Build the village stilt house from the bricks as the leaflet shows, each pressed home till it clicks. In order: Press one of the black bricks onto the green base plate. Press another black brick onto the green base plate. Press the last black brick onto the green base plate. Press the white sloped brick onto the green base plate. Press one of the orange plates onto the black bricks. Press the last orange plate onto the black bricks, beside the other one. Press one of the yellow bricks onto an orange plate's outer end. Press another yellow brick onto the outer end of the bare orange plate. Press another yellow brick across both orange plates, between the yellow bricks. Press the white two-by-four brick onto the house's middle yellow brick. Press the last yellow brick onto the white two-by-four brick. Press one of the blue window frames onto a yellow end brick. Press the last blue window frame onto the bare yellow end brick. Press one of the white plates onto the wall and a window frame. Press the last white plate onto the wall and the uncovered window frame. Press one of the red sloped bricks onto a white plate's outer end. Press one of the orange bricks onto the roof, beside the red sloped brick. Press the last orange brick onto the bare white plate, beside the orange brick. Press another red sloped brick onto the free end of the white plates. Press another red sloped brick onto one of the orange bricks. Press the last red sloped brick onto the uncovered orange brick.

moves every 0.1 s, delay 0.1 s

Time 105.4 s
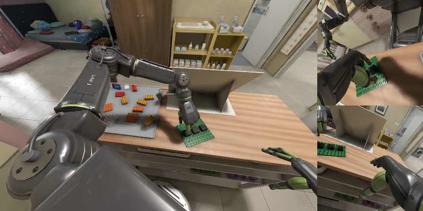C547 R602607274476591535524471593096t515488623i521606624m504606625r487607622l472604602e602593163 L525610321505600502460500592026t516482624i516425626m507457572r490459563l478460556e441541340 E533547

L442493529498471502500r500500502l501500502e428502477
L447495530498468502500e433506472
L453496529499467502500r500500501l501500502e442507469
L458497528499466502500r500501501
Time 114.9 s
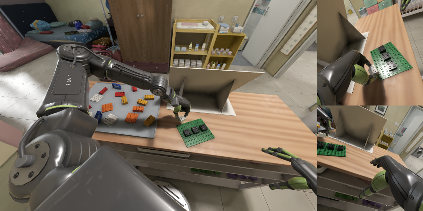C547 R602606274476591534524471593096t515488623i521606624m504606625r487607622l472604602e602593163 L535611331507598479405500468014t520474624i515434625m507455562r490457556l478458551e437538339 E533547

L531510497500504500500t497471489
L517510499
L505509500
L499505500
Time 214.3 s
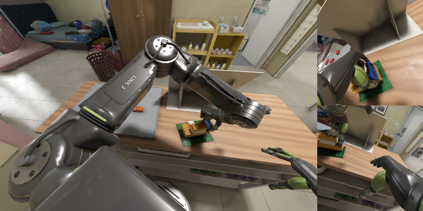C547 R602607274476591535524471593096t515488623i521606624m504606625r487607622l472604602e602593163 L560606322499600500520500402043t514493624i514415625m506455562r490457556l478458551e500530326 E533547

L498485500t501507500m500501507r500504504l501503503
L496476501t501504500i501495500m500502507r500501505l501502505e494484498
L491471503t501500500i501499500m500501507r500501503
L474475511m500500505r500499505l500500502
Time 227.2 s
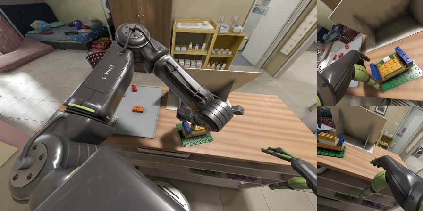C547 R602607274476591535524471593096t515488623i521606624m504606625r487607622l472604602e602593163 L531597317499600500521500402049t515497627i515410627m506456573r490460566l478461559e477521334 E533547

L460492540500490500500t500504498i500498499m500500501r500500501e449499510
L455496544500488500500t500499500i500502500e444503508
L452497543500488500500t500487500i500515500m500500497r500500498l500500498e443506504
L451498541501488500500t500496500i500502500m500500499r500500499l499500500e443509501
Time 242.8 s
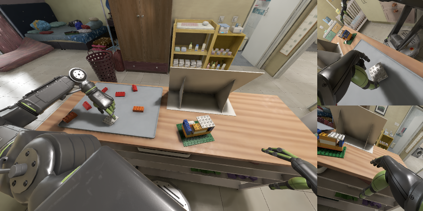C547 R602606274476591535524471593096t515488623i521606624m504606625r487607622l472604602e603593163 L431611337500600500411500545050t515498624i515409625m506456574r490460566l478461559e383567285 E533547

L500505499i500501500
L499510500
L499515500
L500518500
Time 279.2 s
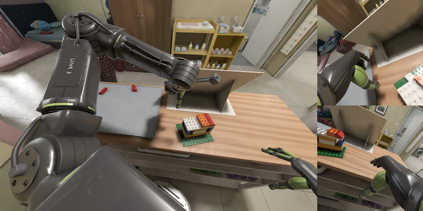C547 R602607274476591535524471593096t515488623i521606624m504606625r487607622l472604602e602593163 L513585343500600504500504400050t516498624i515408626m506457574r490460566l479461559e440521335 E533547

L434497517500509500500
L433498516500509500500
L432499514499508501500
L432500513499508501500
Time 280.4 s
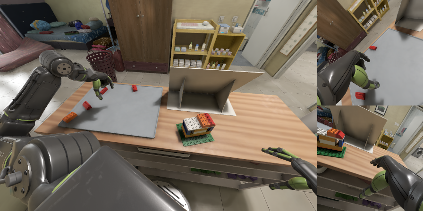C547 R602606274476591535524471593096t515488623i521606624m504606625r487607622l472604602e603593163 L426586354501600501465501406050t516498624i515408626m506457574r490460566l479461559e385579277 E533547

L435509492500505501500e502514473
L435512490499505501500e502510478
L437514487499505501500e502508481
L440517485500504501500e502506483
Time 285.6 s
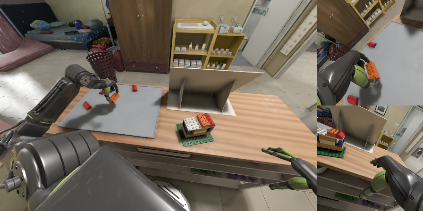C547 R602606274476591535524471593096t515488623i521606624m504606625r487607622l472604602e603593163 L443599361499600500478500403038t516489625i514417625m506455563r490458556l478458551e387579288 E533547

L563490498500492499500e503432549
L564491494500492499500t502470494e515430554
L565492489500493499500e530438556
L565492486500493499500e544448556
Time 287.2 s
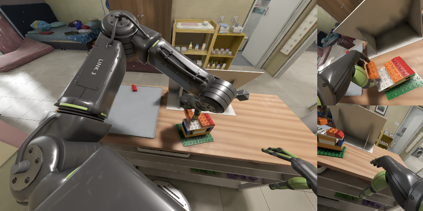C547 R602607274476591534524471593096t515488623i521606624m504606625r487607622l472604602e602593163 L538591321500600500517500401038t515489625i516417625m506455563r490457556l478458551e479518332 E533547

L512506487
L503508496
L499505500
hold
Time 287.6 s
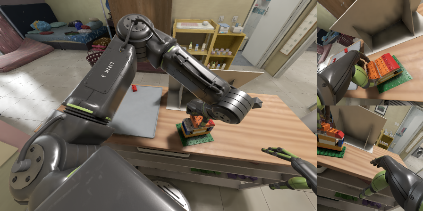C547 R602606274476591534524471593096t515488623i521606624m504606625r487607622l472604602e602593163 L541593317500600500518500402038t515489625i516417625m506455563r490457556l478458551e485520331 E533547

hold
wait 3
L497499500
L496499500
Lt504470494i502530494
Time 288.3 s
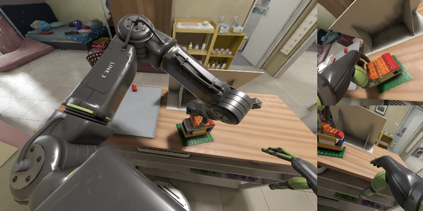C547 R602606274476591535524471593096t515488623i521606624m504606625r487607622l472604602e602593163 L541594317500600500518500402038t515489625i516417625m506455563r490457556l478458551e484520331 E533547

hold
hold
L502501501500499500500
L504503503500498500500
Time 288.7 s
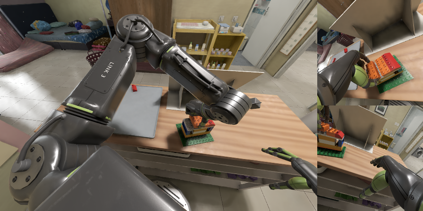C547 R602606274476591535524471593096t515488623i521606624m504606625r487607622l472604602e602593163 L541594317500600500518500402038t518489625i515417625m506455563r490457556l478458551e485520331 E533547

L503503502t500470494i502529494
L501503501
L500503500
L499503500
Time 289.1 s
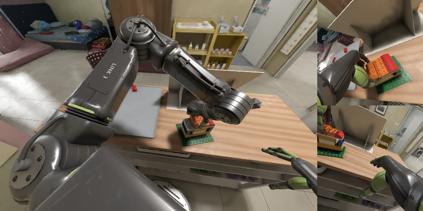C547 R602606274476591535524471593096t515488623i521606624m504606625r487607622l472604602e602593163 L542595318500600500520500402038t516489625i513417625m506455563r490457556l478458551e486522331 E533547

L499502500t501472495i504528495
hold
hold
L499497500
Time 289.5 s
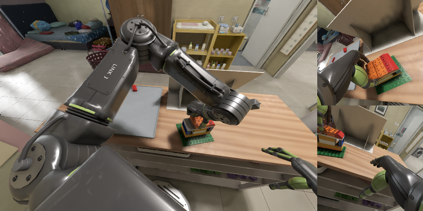C547 R602606274476591535524471593096t515488623i521606624m504606625r487607622l472604602e602593163 L542596318500600500520500402038t516489624i514417625m506455563r490457556l478458551e486522331 E533547

L499494500
L498495500
hold
hold
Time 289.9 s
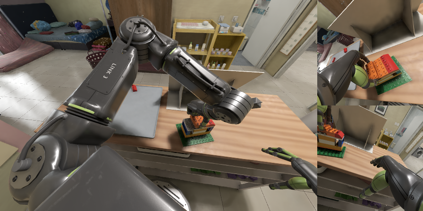C547 R602606274476591535524471593096t515488623i521606624m504606625r487607622l472604602e602593163 L542594318500600500520500402038t516489624i514417625m506455563r490457556l478458551e486521331 E533547

Lt500471495i504528495
hold
L500500500500502500500
L500501499500503500500
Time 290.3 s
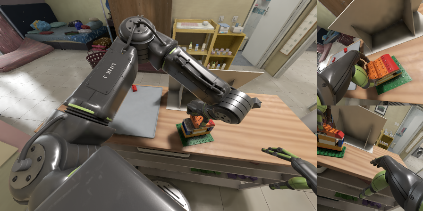C547 R602606274476591535524471593096t515488623i521606624m504606625r487607622l472604602e602593163 L542594318500600500519500402038t515489624i515417625m506455563r490457556l478458551e486521331 E533547

L500503499t502470494i503530494
L499503500500501500500
hold
L499501500
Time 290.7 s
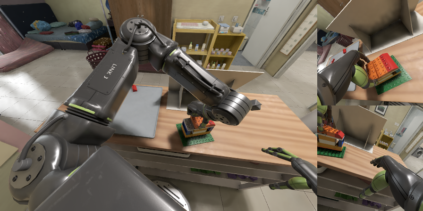C547 R602606274476591535524471593096t515488623i521606624m504606625r487607622l472604602e602593163 L543596318500600500517500401038t514489624i515417625m506455563r490457556l478458551e486522331 E533547

hold
hold
L499497500
L499494499
hold
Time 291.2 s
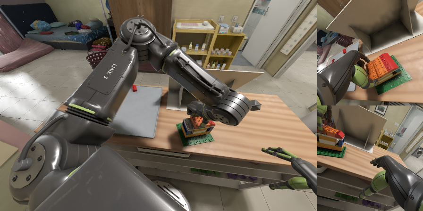C547 R602606274476591535524471593096t515488623i521606624m504606625r487607622l472604602e602593163 L543595318500600500517500401038t514489624i515417625m506455563r490457556l478458551e486522331 E533547

hold
hold
L499500501500498500500t503470494
L499501501500496500500
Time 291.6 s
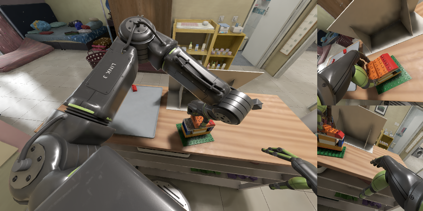C547 R602606274476591535524471593096t515488623i521606624m504606625r487607622l472604602e602593163 L543594318500600500517500401038t514489624i515417625m506455563r490457556l478458551e486521331 E533547

L499503501500496500500
L499504500
hold
hold
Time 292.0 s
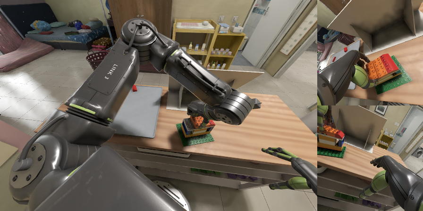C547 R602606274476591535524471593096t515488623i521606624m504606625r487607622l472604602e602593163 L543596318500600500521500402038t515489624i516417625m506455563r490457556l478458551e487522331 E533547

hold
L499500500t502485499i501515499
L499501500t499500500i500501500
Lt500502500i500498500
L499498500t500504500i500496500
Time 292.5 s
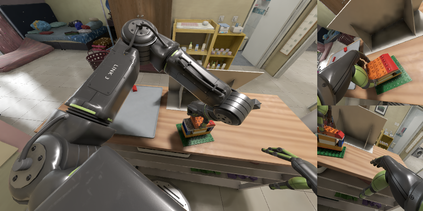C547 R602606274476591535524471593096t515488623i521606624m504606625r487607622l472604602e602593163 L543596318500600500521500402040t515491624i515416625m506455563r490457556l478458551e487522331 E533547

L498492500t500509500i500491500m500501503r500501502l500501501
L498485501m500500506r500503503l501502505
L496484510502500500500t501504500i500497500m500500506r500502506l500501504
L494486519503500501500t501500500m500500506r500501504l501502504e488490501
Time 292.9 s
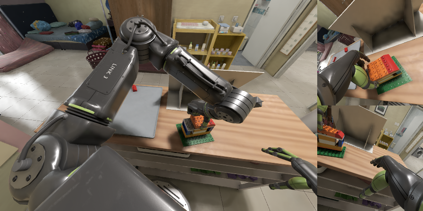C547 R602606274476591535524471593096t515488623i521606624m504606625r487607622l472604602e602593163 L542592319500600500521500402052t514499624i515407625m506456567r490459558l478460554e485520331 E533547

L493493524504500501500m500501505l501501504
L494499524504500501500t500499500m500501504r500500502l501501504
L495505515r500500502
L497507505t500499500r500500502
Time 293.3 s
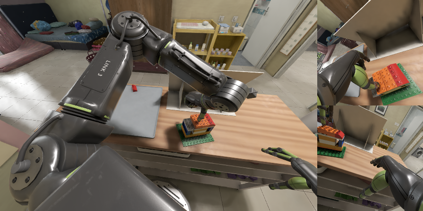C547 R602607274476591535524471593096t515488623i521606624m504606625r487607622l472604602e602593163 L540590329498600505521505402051t515498624i515408626m506457573r490460563l479461558e481519332 E533547

L499510500r500500502
L499512499r500500502
L497515499499501501500r500500502
L497519500
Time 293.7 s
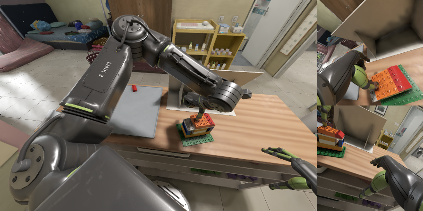C546 R602607274476591535524471593096t515488623i521606624m504606625r487607622l472604602e602593163 L540593330499600505521505402050t514498624i515408626m506457574r490460565l479461559e481521334 E533547

L497518500
hold
L497516499502500503500
L498516498
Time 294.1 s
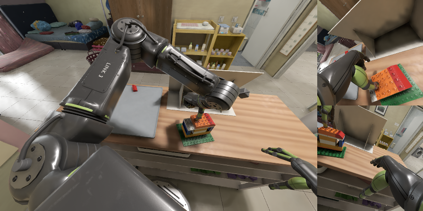C546 R602607274476591535524471593096t515488623i521606624m504606625r487607622l472604602e602593163 L540594330500600502520502402050t515498624i515408626m506457574r490460566l479461559e480522334 E533547

L498513498
L498499499504500502500t501500501
L497483501505500502500e502486493
L490477506505498501500
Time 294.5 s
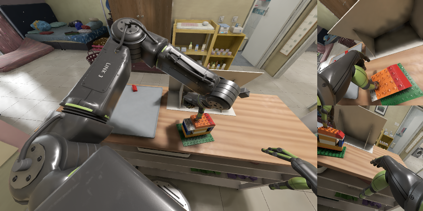C547 R602607274476591535524471593096t515488623i521606624m504606625r487607622l472604602e602593163 L540593329499600502521502402050t516498624i515408626m506457574r490460566l479461559e479520333 E533547

L480483511503496500500
L468491519501493500500
L458495526500491500500
L451498530499490499500e451501507
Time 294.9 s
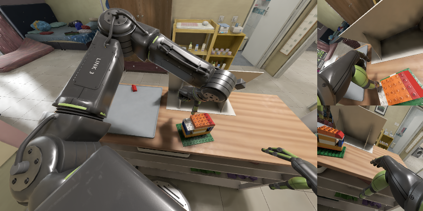C547 R602606274476591535524471593096t515488623i521606624m504606625r487607622l472604602e602593163 L530587336498600505528505404050t516498625i515408626m506457574r490460566l479461559e466518335 E533547

L446499530499489499500e446503504
L443500529499489500500e443507501
L441502527499490500500e443511497
L440502526500490500500e442514493
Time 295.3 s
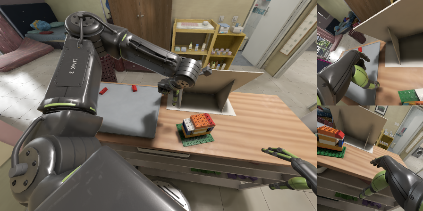C547 R602607274476591535524471593096t515488623i521606624m504606625r487607622l472604602e602593163 L507587349498600503543503410050t516498625i515408626m506457574r490460566l479461559e442521335 E533547

L440503524500490500500e443517489
L440504522500491500500e445520485
L439503520500491500500e445522480
L439504517500491500500
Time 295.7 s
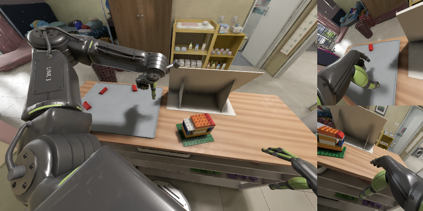C547 R602607274476591535524471593096t515488623i521606624m504606625r487607622l472604602e602593163 L481589359499600502555502417050t516498625i515408626m506457574r490460566l479461559e417530328 E533547

L438506515499492500500
L438506513500493500500
L438507511500493500500
L438507508500493500500
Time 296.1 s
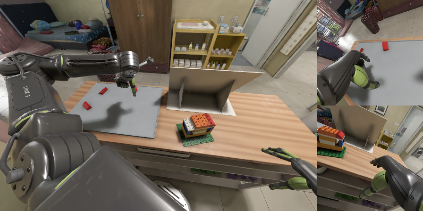C547 R602607274476591535524471593096t515488623i521606624m504606625r487607622l472604602e603593163 L454591365500600501564501424050t516498625i515408626m506457574r490460566l479461559e397546315 E533547

L437508506500494501500
L437509503500495501500
L438510501500495500500e480528459
L438511499500495500500e484524459
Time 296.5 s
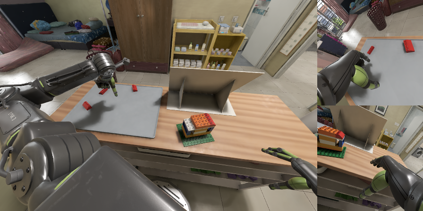C547 R602606274476591535524471593096t515488623i521606624m504606625r487607622l472604602e603593163 L426595367500600500571500429050t516498625i515408626m506457574r490460566l479461559e386561297 E533547

L438512496500496501500e488523460
L442514495501497501500e491521461
L446517494500498501500e494517466
L456518494500498500500
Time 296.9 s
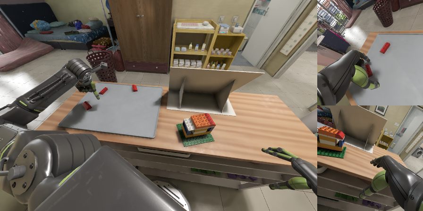C547 R602606274476591535524471593096t515488623i521606624m504606625r487607622l472604602e603593163 L400601365500600500574500433050t516498625i515408626m506457574r490460566l479461559e383570281 E533547

L467517494
L480516496
L490514499
L496508500
